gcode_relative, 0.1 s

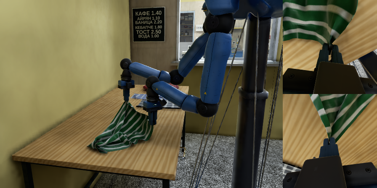R 595 -122 968, 3 0 -100, 71 70 3, 2. L 387 63 894, 1 1 -100, -76 -65 -1, 11. Base. Camera 156 1236 1359, 23 -94 -25, -97 -24 -2

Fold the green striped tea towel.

T1 G91 G1 X-0.2 Y0.0 Z8.9 A0.0 B0.0 C0.0 S0.0
T2 G91 G1 X-0.1 Y0.0 Z9.0 A0.0 B0.0 C0.0 S7.1
